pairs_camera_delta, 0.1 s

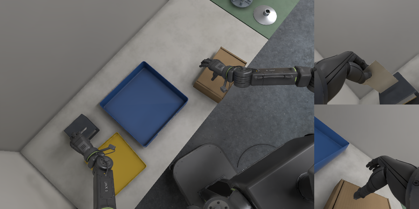R 244 -158 1065, -21 12 97, -64 -77 -5, 75, tips 13 -5 105, 18 83 105, 3 83 105, -11 83 102, -24 83 88. L -341 132 955, -48 -22 85, 56 67 49, 0, tips 13 -35 102, 18 -42 105, 3 -43 105, -10 -38 100, -24 -40 92. Base. Camera 1986, 1 -26 -96

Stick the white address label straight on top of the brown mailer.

R: position x=+0 y=+0 z=+0 rotation rx=+0.0 ry=-0.1 rz=+0.0 grip=-1 thumb thumb_x=+0 thumb_y=+0 thumb_z=+0 index index_x=+0 index_y=+0 index_z=+0 middle middle_x=+0 middle_y=+0 middle_z=+0 ring ring_x=+0 ring_y=+0 ring_z=+0 little little_x=+0 little_y=+0 little_z=+0 | L: position x=+1 y=+0 z=+0 rotation rx=+0.1 ry=+0.0 rz=+0.0 thumb thumb_x=+2 thumb_y=-14 thumb_z=-6 index index_x=-2 index_y=+14 index_z=-6 middle middle_x=+1 middle_y=+6 middle_z=-3 ring ring_x=+0 ring_y=+0 ring_z=+0 little little_x=+0 little_y=+0 little_z=+0 | base forward=+0 left=+0 turn_left=+0.0
